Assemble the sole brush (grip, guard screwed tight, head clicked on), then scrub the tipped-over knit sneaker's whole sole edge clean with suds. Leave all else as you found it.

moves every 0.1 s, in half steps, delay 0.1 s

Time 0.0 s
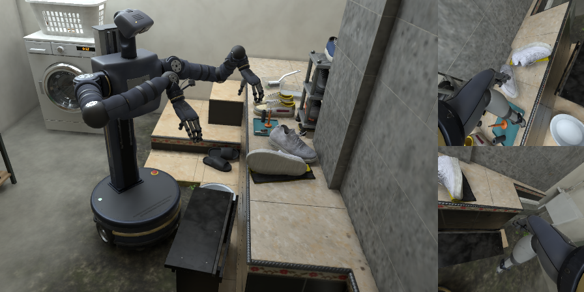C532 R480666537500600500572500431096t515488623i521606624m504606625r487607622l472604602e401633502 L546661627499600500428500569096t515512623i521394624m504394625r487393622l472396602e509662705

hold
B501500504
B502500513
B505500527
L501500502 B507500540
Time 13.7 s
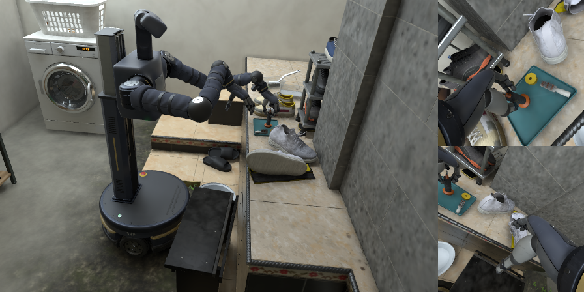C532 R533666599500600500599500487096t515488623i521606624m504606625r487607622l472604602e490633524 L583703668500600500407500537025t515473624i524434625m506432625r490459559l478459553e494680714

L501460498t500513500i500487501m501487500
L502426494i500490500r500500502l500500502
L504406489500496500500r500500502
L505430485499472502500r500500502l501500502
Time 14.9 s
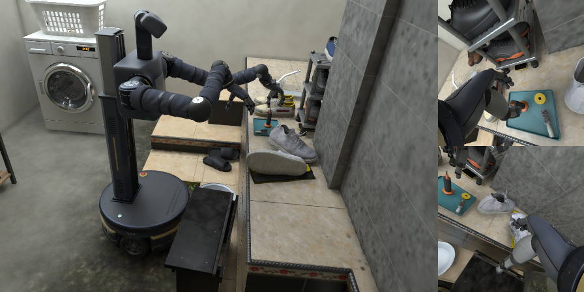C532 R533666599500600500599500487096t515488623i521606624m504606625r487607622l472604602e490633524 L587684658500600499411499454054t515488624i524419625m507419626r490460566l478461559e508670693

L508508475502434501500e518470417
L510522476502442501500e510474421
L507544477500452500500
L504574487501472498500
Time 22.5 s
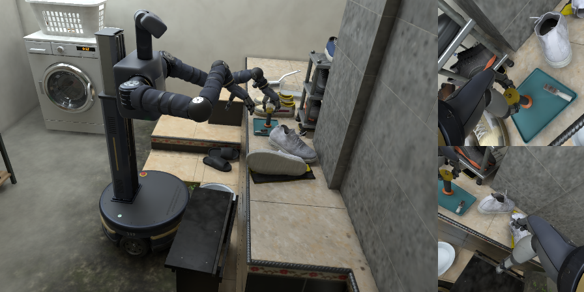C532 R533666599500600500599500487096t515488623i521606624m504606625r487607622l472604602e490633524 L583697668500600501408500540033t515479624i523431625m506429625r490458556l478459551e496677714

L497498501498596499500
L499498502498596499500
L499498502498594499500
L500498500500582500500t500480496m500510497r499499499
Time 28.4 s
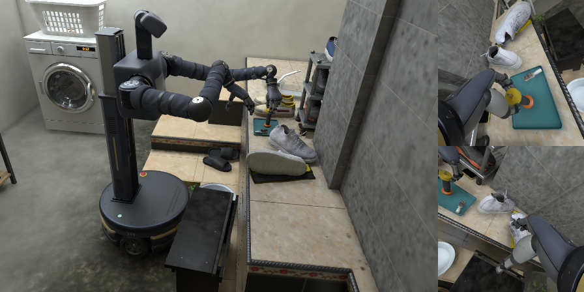C532 R533666599500600500599500487096t515488623i521606624m504606625r487607622l472604602e490633524 L583697669500600500483500599034t515480624i524430625m506431625r490458556l478458551e506663705

hold
hold
L499502502502500501500
hold
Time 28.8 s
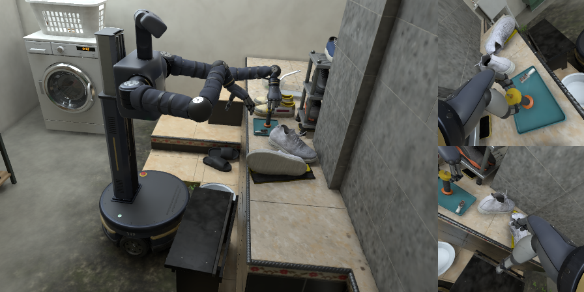C532 R533666599500600500599500487096t515488623i521606624m504606625r487607622l472604602e490633524 L583697669500600500499500600034t515480624i524430625m506431625r489458556l478458551e509659700

hold
hold
Rr500499500
Ri501500500m501500500r500480501l501492504
Ri502500500m502500500r501448487l503463506
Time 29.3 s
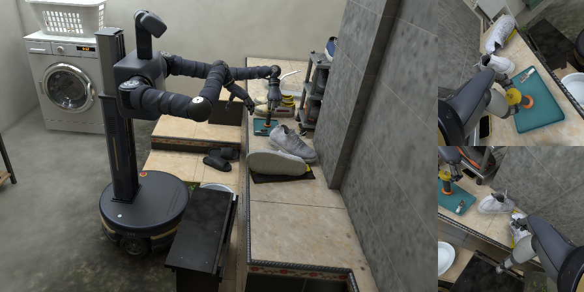C532 R533666599500600500599500487096t515488623i521606624m504606625r487606622l472604602e490633524 L583697669500600500499500600034t515480624i524430625m506431625r489458556l478458551e510658700

Ri502500500r502438457l507439486
Rr502459447l506447460
Rr502486461l505474456
Rr501498487l501496474
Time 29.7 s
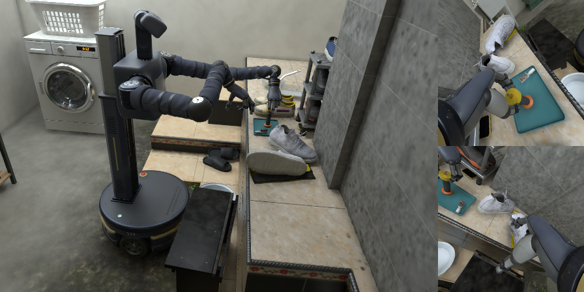C532 R533666599500600500599500487096t515488623i523605624m506606625r489541583l478543589e490633524 L583697669500600500499500600034t515480624i524430625m506431625r489458556l478458551e510658700

Rr500500498l500500492 Lt500480495r500499500
R501500503500498500500t500504501i500493501m500496500r500500497l500500495 L500498500t500476494i499511498m500513496
R501504517505488497500t500512501i500485501m500488500 L500488500500494500500t502466489i498516495m500517493
R499510537513476493500i501486501m500488500 L500474500500486500500t502465488m500518493
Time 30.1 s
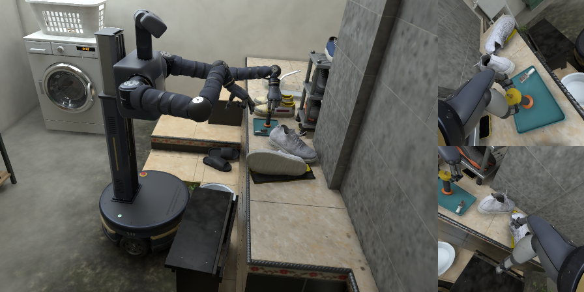C532 R533666599500600500599500487096t515489623i523604625m506605625r490540568l479538563e490633524 L583697669500600500499500600034t515480624i524430625m506431625r490457556l478458551e510658700

R492516567521456488500t500513500i501489500m500488500 L500448500500476500500t503464488i498517495m499519492
R485514594529438480500t500512500i500496500m500488500 L499424497500466500500
R473506605534428473500t500506500i500496500m500494500 L490416491497458501500
R464496602537428470500t500506500i500496500m500495500e486560483 L479424481494452505500
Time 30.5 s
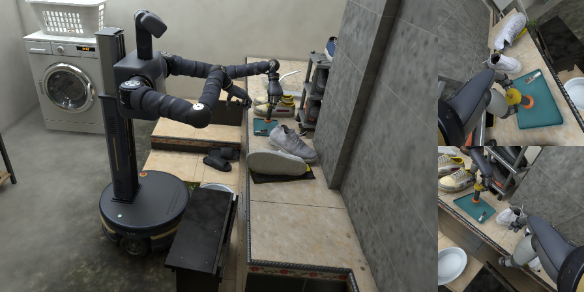C532 R532668613506599516598491518069t515505624i524588626m506589625r490540566l479539560e489641523 L583687669499600500482500598033t514479624i524431625m506431625r490457556l478458551e508659705

R456484593540430466500t500501500i500501500m501500500e483558482 L466442468483450515500
R451474581541434463500t500510500i500497500m500495499r500501499l500501499e481558486 L458460461469448526500
R452466565542442459500t500501500i500498500m500498500r500501500e478556483 L449476455463448530500
R457462549545448458500t500509500i500494500m500495500r500500499l500500499 L443486448463448530500e461550536
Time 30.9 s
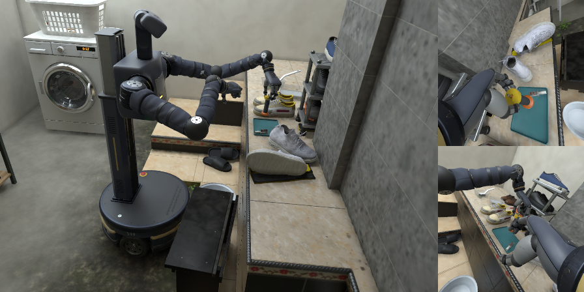C532 R523665635513587547571459557060t515510624i524586626m506585625r490540566l479539560e487653521 L576674662491599486447507584033t514479624i524431625m506431625r490457556l478458551e503664712

R463460532545454456500t500497500i500499500m500500501r500500501l501500500 L437490447465448531500
R472460514546460454500m500501500 L435490446465448531500
R484464497547468452500 L440490445468448534500t505464487
R496470480545478451500 L445492449473450538500
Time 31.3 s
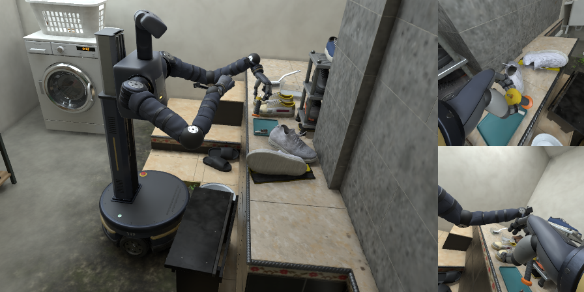C532 R515656644516562577530422556055t515513624i524582626m506583626r490540566l479539559e482659517 L563671650481588455417510555033t514479624i524431625m506431625r490457556l478458551e494675720

R506482462543484451500 L452492453483454547500
R517496447541490450500 L456492459491458554500
R524512432538496451500 L460494460496460558500
R527526420537500451500 L460496460496460560500
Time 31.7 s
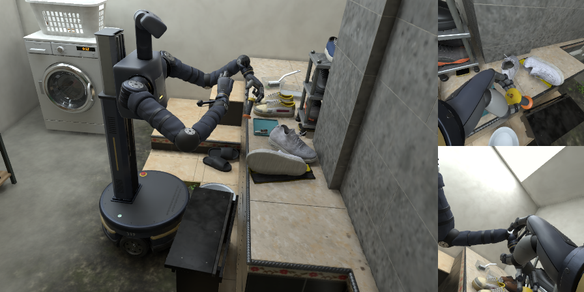C532 R516650637522526594491405529058t515511624i524583626m506584625r490540566l479539559e479661513 L551669639474573436404485522033t515479624i524430625m506431625r490457556l478458551e492678720

R525542407533504450500 L458494461496460560500
R522558398530508451500 L458494461496460558500
R517572386528512452500 L458494461496460558500
R508582377523512453500e468536494 L458494461496460558500e516492476
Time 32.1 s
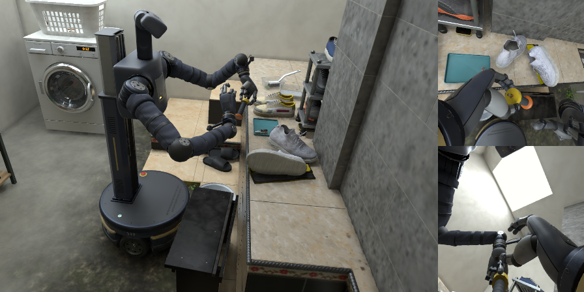C532 R522657617528492596456410506058t515511624i524583626m506584625r490540566l479539559e472671510 L542667630466557425417445495033t515479624i524430625m506431625r490457556l478458551e496677713

R494588372518510455500e471528493 L459496464497460556500e515486486
R484588378515510459500e472528495 L460496466496464551500e513482493
R481570406512506470500t500499500e480524498 L469496473496474539500e508480501
R484544438506504481500 L482496484498482525500
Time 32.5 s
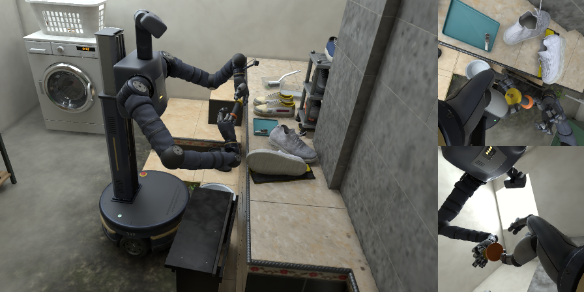C532 R521674590529468590429430498058t515511624i524583626m506584625r490540566l479539559e465678509 L533666621470542414450416477033t515479624i524430625m506431625r490457556l478458551e500675710

R493520470 L491498495498492512500
R499506491501500498500 L496498499499498504500
hold
hold
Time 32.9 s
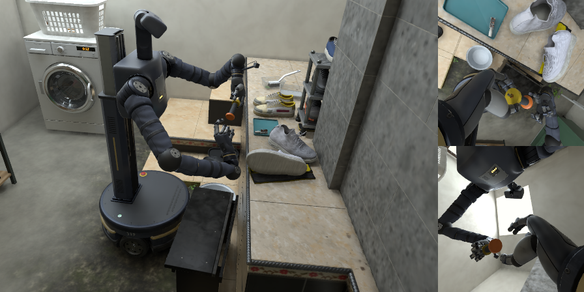C532 R519680582528462588423436497058t515510624i524583626m506584625r490540566l479539559e463680508 L530665619473538411463411474033t515479624i524430625m506431625r490457556l478458551e500673710

R505496512
R511492526 L500500500
R517484545
R519482559
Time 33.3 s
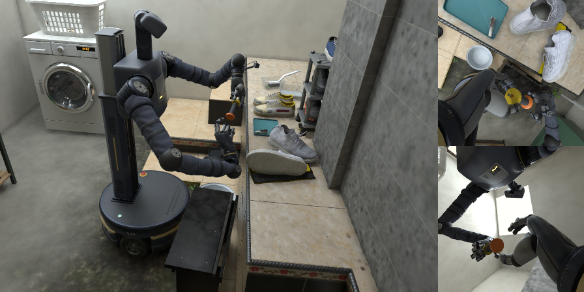C532 R520679584528462588423436497058t515510624i524583626m506584625r490540566l479539559e464681510 L531665619472538412462411474033t515479624i524430625m506431625r490457556l478458551e500673710

R515484551
R511488533
R507490519
R503494511
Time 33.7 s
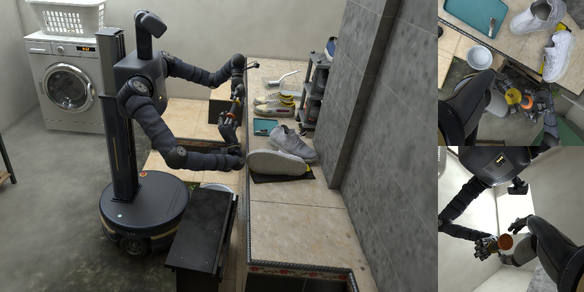C532 R523676595528462588423436497058t515510624i524583626m506584625r490540566l479539559e469682515 L531665619472538412462411474033t515479624i524430625m506431625r490457556l478458551e500673710

hold
hold
Lt502465488i498518495
hold
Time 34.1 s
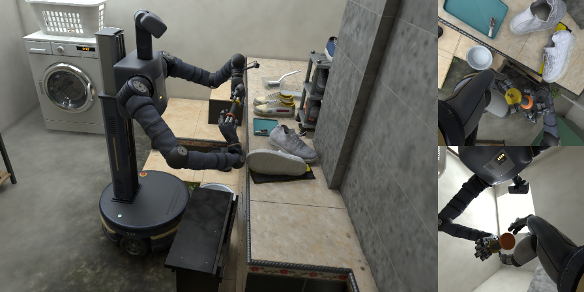C532 R524675596528462588423436497058t515510624i524583626m506584625r490540566l479539559e469682515 L531665619472538412462411474033t515479624i524430625m506431625r490457556l478458551e500673710

Rt500504500i500496500m500496500
Rt500505500i500495500m500495500
Rt500505500m500495500 Lt503467489i497516495m500518493
Rt500504500i500495500m500495500
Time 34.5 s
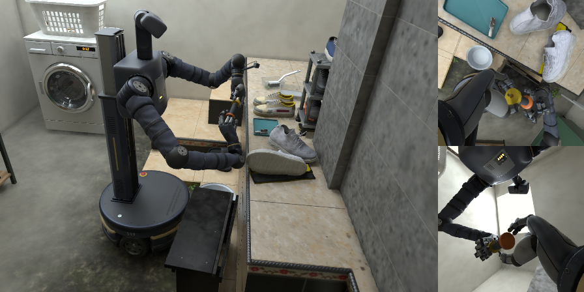C532 R524675596528462588423436497052t515513624i524580626m506581625r490540566l479539559e469682515 L531665619472538412462411474033t515479624i524431625m506431625r490457556l478458551e500673710

Rt500504500i500494500m500495500
Rt500504500i500494500m500495500
Rt500504500i500497500m500495500
Rt500504500i500501500m500495500 Lt503468490m499517494
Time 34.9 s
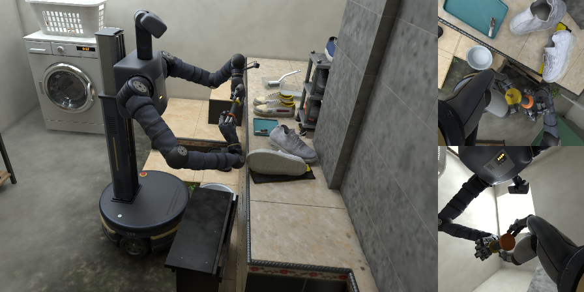C532 R524675596528462588423436497042t515518624i524574626m506575625r490540566l479539559e469682515 L531665619472538412462411474033t515479624i523431625m506431625r490457556l478458551e500673710

Rt500499500m500495500
Rt500505499i499495499m500498499
Rt501517496i499489498m500493497r500500497l500500498
Rt501519496i499489498m500493497
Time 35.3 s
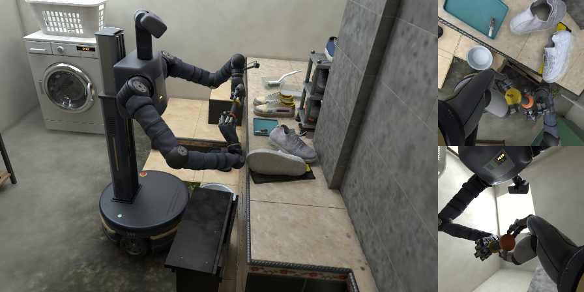C532 R524675596528462588423436497040t515518625i524574626m506571626r490540566l479539559e469682515 L531665619473538412462411474033t515479624i523431625m506431625r490457556l478458551e500673710

R500498500501500503500t501521495i499489497m500491497r500500497l500500497 L500498500499502497500
R501496498505494516500t501522495i499488497m500490497r500500497 L500498500492510479500
R499494497510486535500t502522495r500500497l501500498e496504499 L502500501485520455500
R498494499515478551500t503523495i498488498r500500497l501501498 L502500501479528435500
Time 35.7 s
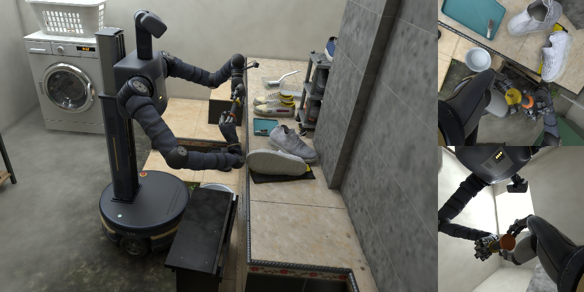C532 R524675596528462588427432494036t514520624i524572625m506571625r490540563l479539556e469682515 L531665619472538412456413477033t515479624i523431625m505431625r490457556l478458551e499674711

R500496500521474561500t503524494r500500497l500501498 L500500500473534420500
R500500500522472564500t503526493i498487497m499489496l500500498 L499500502471536413500
R500500500521472565500t504529492i498485497m499487496r500501497l500500498 L498500499471538411500
R500498500521474565500t504531491i498484496m500486495l500501498e475508486 L498500499471536411500
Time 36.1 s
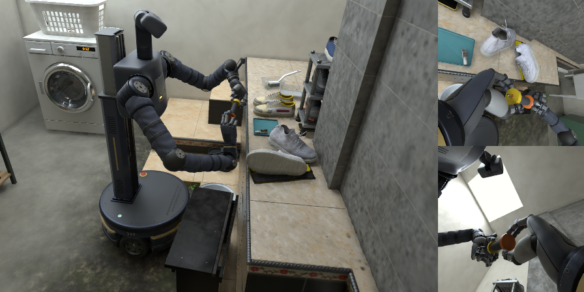C532 R524674596528463589465410474036t514520624i524572625m506571625r491540559l479540554e466685515 L531665619472537412414450507033t516480624i523431625m505431625r490457556l478458551e488683719

R500500500522476564500 L498502499472534416500t501468490e442536524
R500500500520478557500m500487495r499501499l500501499 L498502499475532425500
R500500500518480550500l500501499 L500502500477528432500
R501498498517482545500 L500502500478526436500e479534481
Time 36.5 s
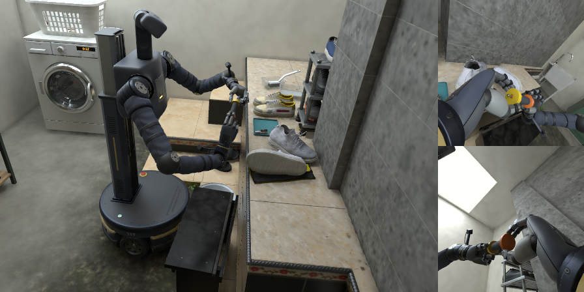C532 R524675596528463589515410458036t515520624i524572626m506570625r490541557l479541552e460687511 L531665619472538412407513535033t516480624i523431625m505431625r490457556l478458551e477691723

R501500498515482545500r500501499 L500502500479526439500
R500498500517480547500e483488480 L500502500478528436500
R501498498517478552500 L500502500477530432500
R501500498520476557500 L500502500476534423500
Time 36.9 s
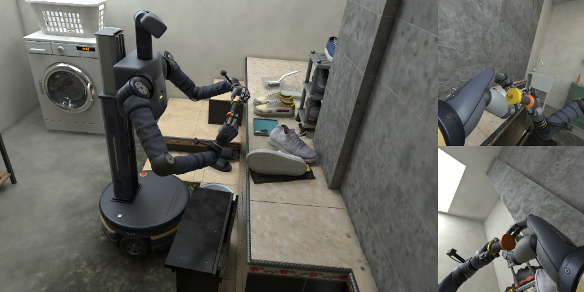C532 R524675596528463589551428454036t515520624i524572626m506570625r490542556l478542551e456686507 L531665619473538411433559546033t515479624i523431625m505431625r490457556l478458551e474700715

R501500498522476564500 L498500499473538414500
R501498498521474565500e478474470 L498500499471540411500
R501500498521474565500 L498500499471540411500
R500500500521474565500 L499500502474538410500
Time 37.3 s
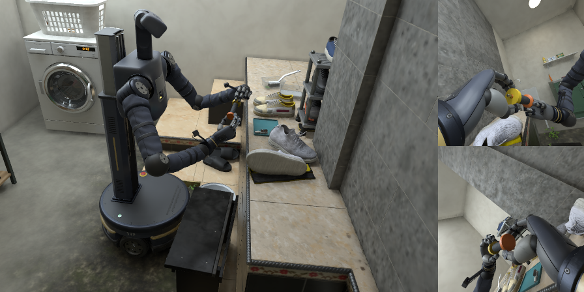C532 R524675596528463589585467460036t514520624i524572626m506570625r490542556l478542551e451681501 L531665619472537411493591540033t515479624i523431625m505431625r490457556l478458551e480704696

R498498499521474561500t506531491r500501500 L499500502475536414500
R498498499515478551500e491462476 L497500501478530430500e552452475
R501500498511486537500t503519496i499490498m500492498 L500500500486522452500t501468490i499515496m500517493e539456502
R500500500505494518500t499503500i500498500m500499500r500499500 L499500502495510475500
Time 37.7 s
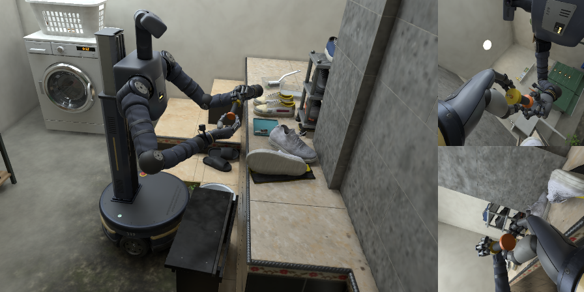C532 R524675596528462588596514476036t515520624i524572626m506570625r490543556l478542551e448674496 L531665618472536411556581516033t515480624i523431625m505431625r490457556l478458551e493696686

Rt499499500i500501500m500501500
Rt499498500i500502500m500502500
Rt500497500i500504500m500503500
Rt500495500i500506500m500506500r500500501l500499501 L500500500500500500500
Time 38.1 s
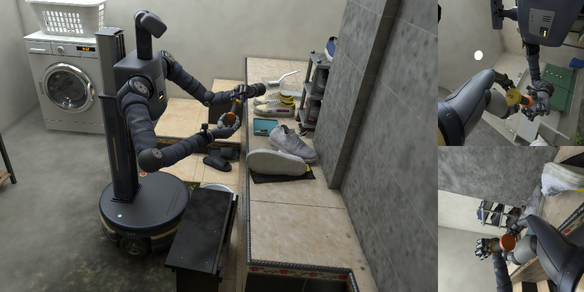C532 R524675596528463588595522479040t514518624i524574626m506572625r490542556l478542551e447672495 L530665619472537411565575511033t514480624i524431625m506431625r490457556l478458551e495693687

Rt501492500i499509500m500512500r500499502l500500503
Rm500509500r500499506l500499504 L500498500
Rt501497500r500499504l501497504
Rl501498505
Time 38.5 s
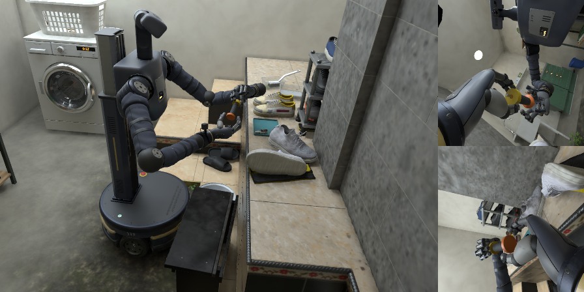C532 R524675596528463588595522479057t514511625i524582626m506583626r490541559l478541554e447672495 L531665619472537411565575511033t514480624i524431625m506431625r490457556l478458551e495693687

R500500500498502493500r500500502 L500500500504496508500
R500498500492508479500 L500500500510488528500
R501498503487516462500r500500502l500500502 L500500500515478551500
R501498503483522446500r500500502 L500498500521468572500
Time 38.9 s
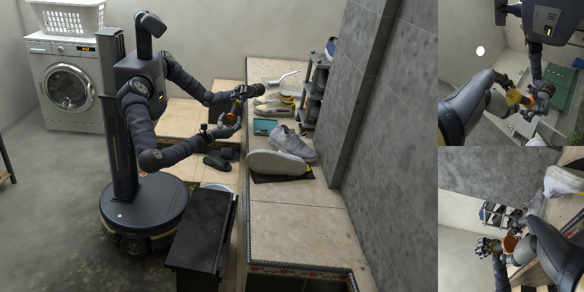C532 R524675596528463589596514476058t515510624i523583626m506584626r490541563l479539558e447674495 L531665619472538412557580516033t514480624i524431625m506431625r490457556l478458551e493694688

R500500500480526437500 L499498502526464584500e441538561
R500500500479528435500r500500502 L499500502527462588500
R500500500479528435500e526528531 L500500500527462588500
R498498499481528433500 L500500500527462588500
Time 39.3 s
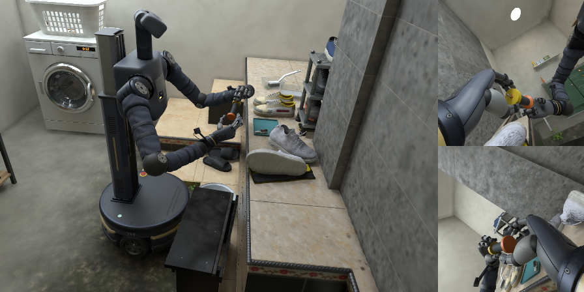C532 R524675596528463589586468460058t515510624i523583626m506584626r490541565l479539560e450681501 L531665619472538412497591541033t514480624i524431625m506431625r490457556l478458551e482702700

R498498499480526437500 L500500500526462584500t504468490
R499498502482522444500 L497498501523466574500e490436606
R500498500486520452500 L497498501521470565500
R500500500487520456500 L500500500521472561500
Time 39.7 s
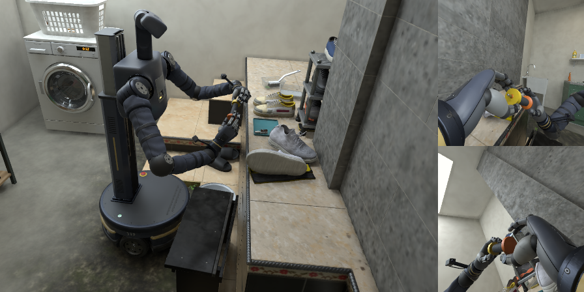C532 R524674596528463589552428454058t515510624i523583626m506584626r490541566l479539560e456686507 L531665619472537412435560546033t514480624i524431625m506431625r490457556l478458551e475695720

R500500500486518458500e522500517 L500500500517474558500
R500498500488516458500 L499498502516476555500
R500498500486516458500 L499498502518476556500
R500500500485520453500 L501500503520474563500e522486490
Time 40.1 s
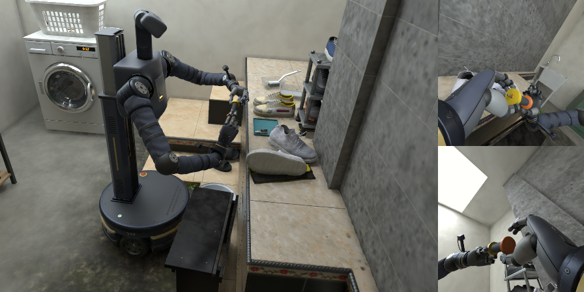C532 R524674596528463588519412457059t515510625i523583626m506584626r490541566l479539560e460687511 L531665619472537412409520537033t514480624i524431625m506431625r490457556l478458551e479677734

R500498500483522448500 L502500501521470572500
R500498500481524441500 L502500501525464581500
R498498499480526437500 L502498501528462584500
R498500499479526435500e525480506 L500500500529462589500
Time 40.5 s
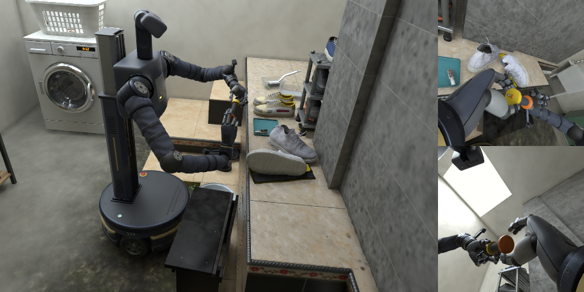C532 R524674596528463588476408469059t515510625i523583626m506584626r490541566l479539560e464686514 L531665619472537411407465515033t514480624i524431625m506431625r490457556l478458551e486672731

R500500500479526435500 L498498499529464589500
R500500500482524444500 L498498499526468577500
R499500502485518455500 L498498499521476561500
R500498500489510474500 L498500499511486537500
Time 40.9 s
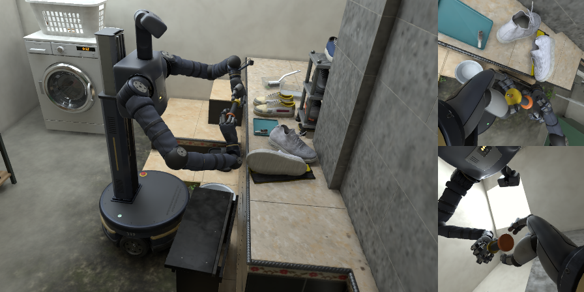C532 R524674596528462588432427491059t515510625i523583626m506584626r490541566l479539560e468682515 L531665619473538411447417481033t515480624i524431625m506431625r490457556l478458551e498664721

R500498500497504491500
L500500500
hold
hold
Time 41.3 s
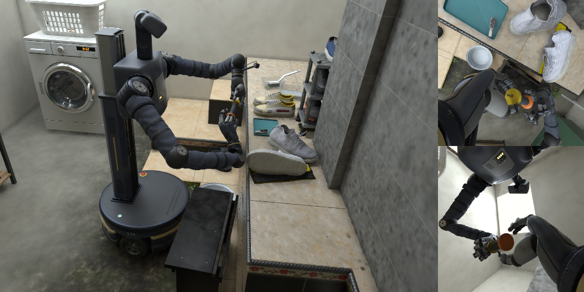C532 R524674596528463588423436497059t515510625i523583626m506584626r490541566l479539560e469681515 L531665619472538412462411474033t515480624i524431625m506431625r490457556l478458551e500662718

L500498500499500502500
hold
L500500500500500500500
L498500499
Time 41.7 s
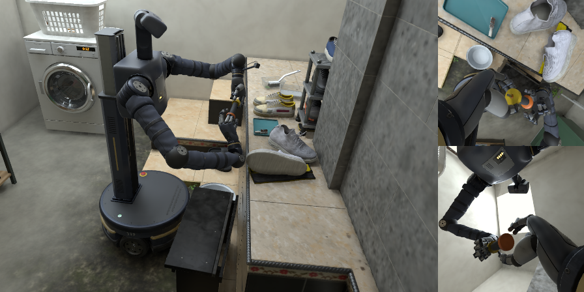C532 R524674596528463588424436497059t515510625i523583626m506584626r490541566l479539560e469681515 L531665619472537412463411474033t515480624i524431625m506431625r490457556l478458551e500662718

hold
hold
R500502500
R499504502
R501506504t500504500i500497500m500496500
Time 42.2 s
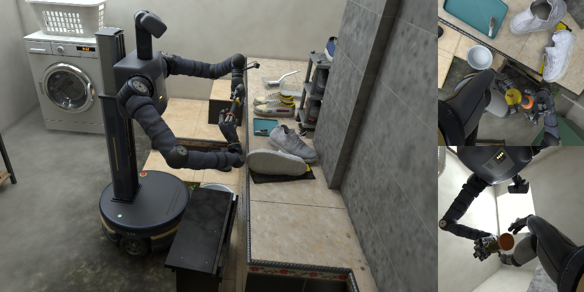C532 R524674596528463588424436497059t515510625i523583626m506584626r490541566l479539560e469681515 L531665619472538412463411474033t515480624i524431625m506431625r490457556l478458551e500662718

R501506503t500505500i500496500m500495500
Ri500496500m500495500
Rt500504500i500495500m500495500
Rt500504500i500495500m500495500
